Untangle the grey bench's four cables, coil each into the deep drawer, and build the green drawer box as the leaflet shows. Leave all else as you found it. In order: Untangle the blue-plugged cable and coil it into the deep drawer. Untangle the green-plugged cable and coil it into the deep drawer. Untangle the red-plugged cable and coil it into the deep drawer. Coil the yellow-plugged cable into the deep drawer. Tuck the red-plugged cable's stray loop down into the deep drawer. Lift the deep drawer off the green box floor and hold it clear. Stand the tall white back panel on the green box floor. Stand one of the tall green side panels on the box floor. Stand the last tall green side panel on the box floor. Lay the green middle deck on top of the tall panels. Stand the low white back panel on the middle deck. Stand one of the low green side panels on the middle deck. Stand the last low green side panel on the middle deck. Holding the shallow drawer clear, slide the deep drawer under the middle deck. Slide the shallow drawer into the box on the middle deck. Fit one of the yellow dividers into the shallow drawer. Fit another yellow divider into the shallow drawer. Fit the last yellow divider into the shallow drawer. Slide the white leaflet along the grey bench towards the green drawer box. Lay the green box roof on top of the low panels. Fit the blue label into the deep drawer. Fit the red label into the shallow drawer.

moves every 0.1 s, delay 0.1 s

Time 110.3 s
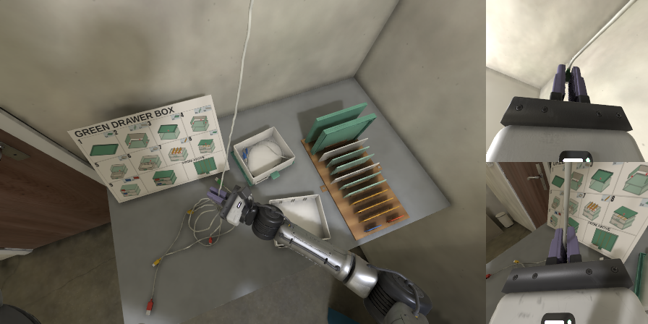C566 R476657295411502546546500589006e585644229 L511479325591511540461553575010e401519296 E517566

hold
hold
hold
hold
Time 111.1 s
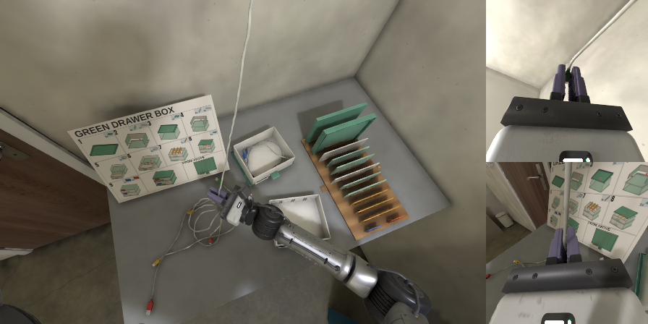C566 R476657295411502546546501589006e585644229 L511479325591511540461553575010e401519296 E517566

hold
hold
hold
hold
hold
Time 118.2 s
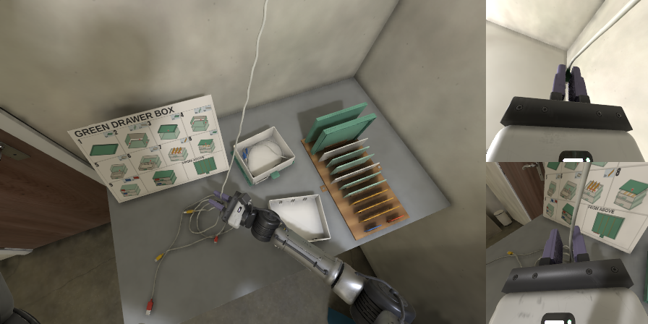C566 R476672295411502546546500589020e578649224 L518429338581465547462530587010e431505293 E517566

L498483502504496494500e506492493
L498485502504496494500e505492493
L499487501503497495500
L500489501503498496500
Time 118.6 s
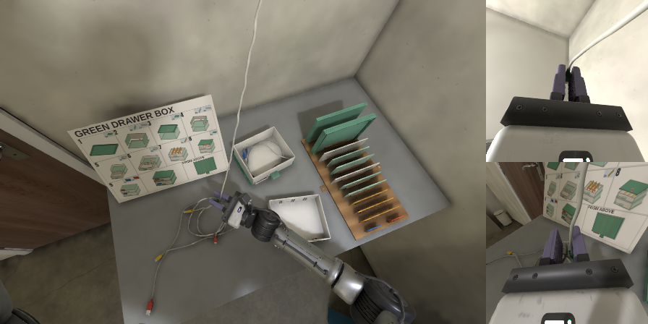C566 R476672295411502546546500589020e578649224 L518422339574455549460528587010e433502290 E517566

L499493501
L499498500
L500500500500500499500
L500500500
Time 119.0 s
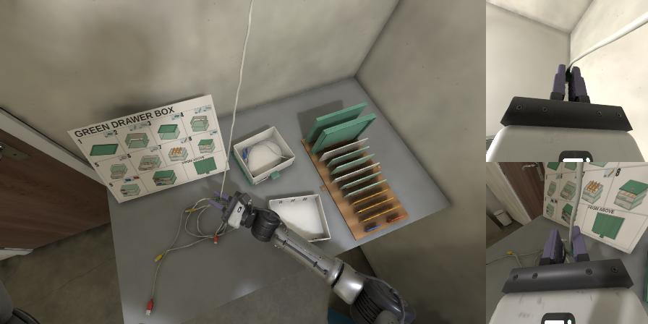C566 R476672295411502546546501589020e578649224 L517419339573452549459528587010e435501290 E517566

R500500500
hold
hold
hold
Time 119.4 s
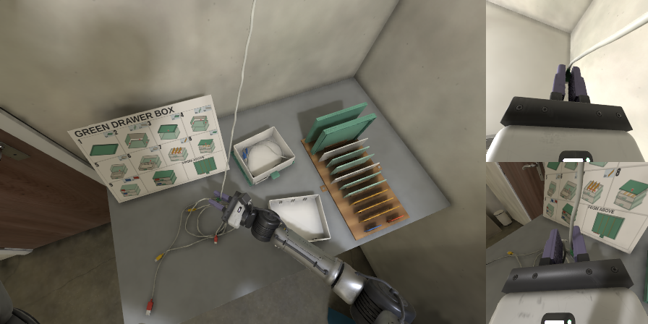C566 R476672295411502546546500589020e578649224 L517419339572452549459528587010e435501290 E517566

hold
hold
hold
hold
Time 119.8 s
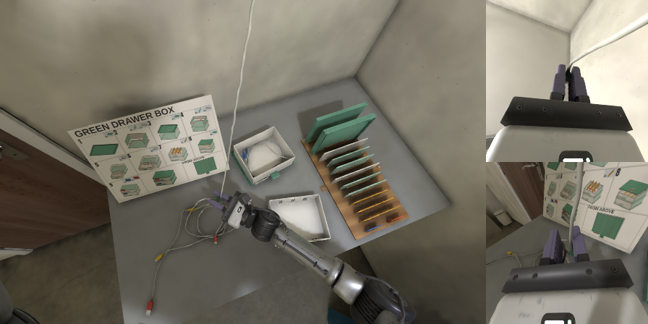C566 R476672295411502546546500589020e578649224 L517419339572452549459528587010e435501290 E517566

hold
hold
L500495501501498498500
L499489502502497496500
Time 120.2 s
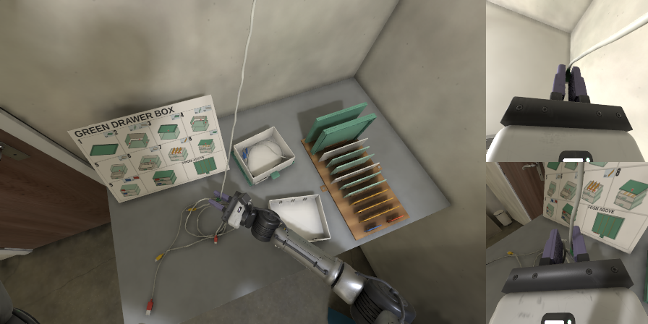C566 R476672295411502546546500589020e578649224 L517419339572451550459528587010e435501290 E517566

L499486502503497495500
L498486501504497494500
L498487501504497495500
L499489501503498496500
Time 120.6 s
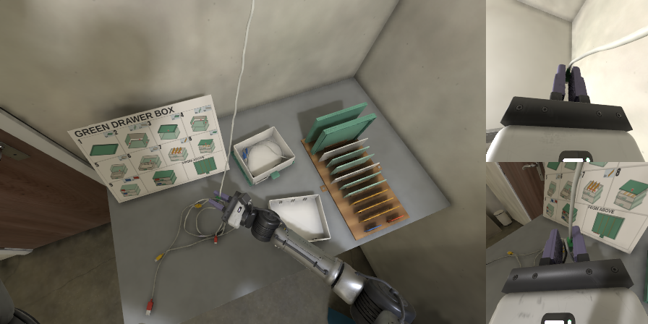C566 R476672295411502546546500589020e578649224 L517414340566444550457527586010e439500288 E517566

hold
hold
hold
hold
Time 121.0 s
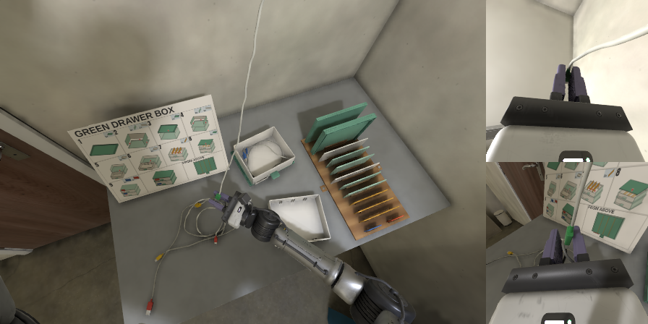C566 R476672295411502546546501589020e578649224 L516412340564441550457526586010e441500288 E517566

hold
hold
hold
hold
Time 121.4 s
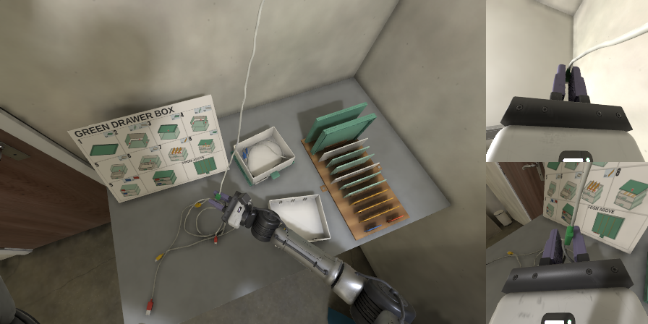C566 R476672295411502546546501589020e578649224 L517412340564441550457526586010e441500288 E517566

hold
hold
R502493503500500500510
R504487506
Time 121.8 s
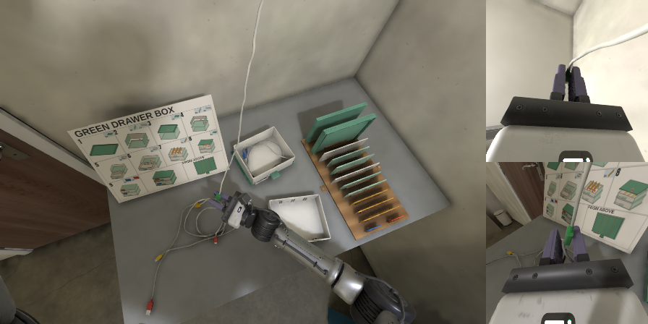C566 R476671295411502546546501589020e578649224 L517412340564441550457526586010e441500288 E517566

R505483509 L500499500
R505483509
R505482509
R506483508
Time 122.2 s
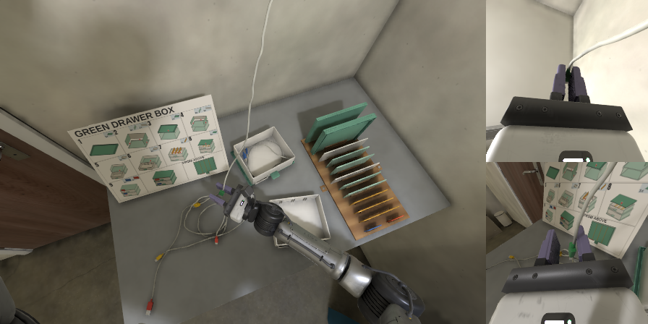C566 R478664299411502546546500589030e582646228 L517411340564441550457526586010e441500287 E517566

R505485507
R503488506
R502493504
hold
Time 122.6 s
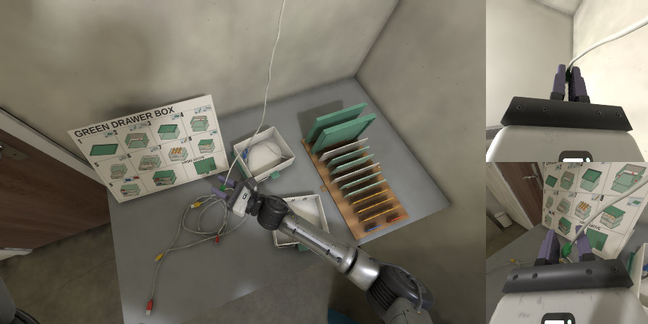C566 R480658302411502546546500589030e585642232 L517411340564441550457526586010e441500287 E517566

hold
hold
hold
hold
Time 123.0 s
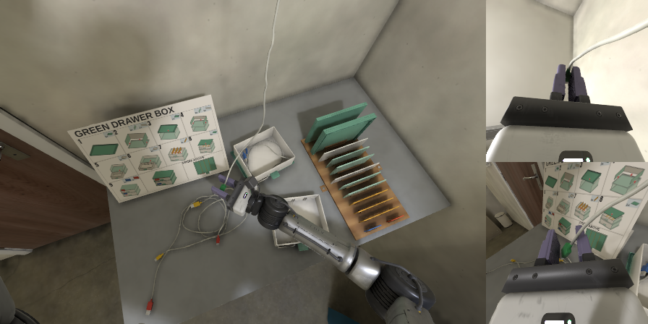C566 R480658302411502546546501589030e586642233 L517411340564441550457526586010e441500287 E517566

hold
hold
hold
hold
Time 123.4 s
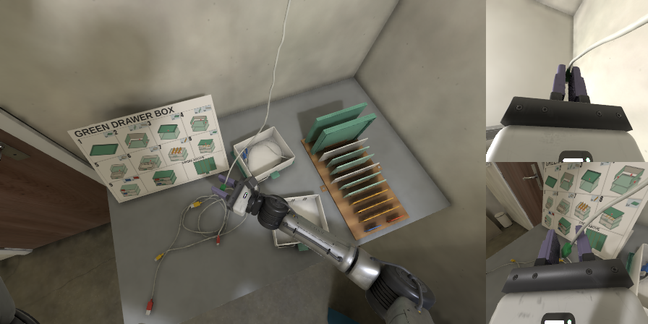C566 R480658302411502546546500589030e586642232 L517411340564441550457526586010e441500287 E517566

hold
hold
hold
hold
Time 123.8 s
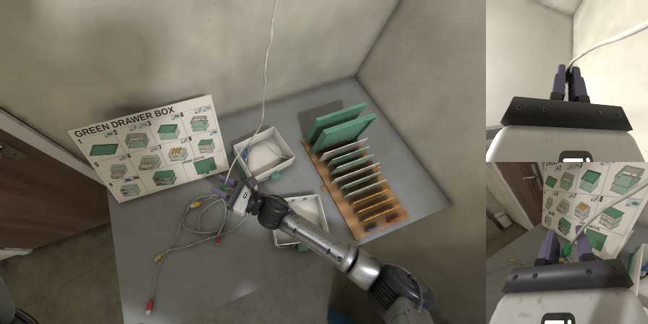C566 R480658302411502546546501589030e586642232 L517411340564441550457526586010e441500287 E517566

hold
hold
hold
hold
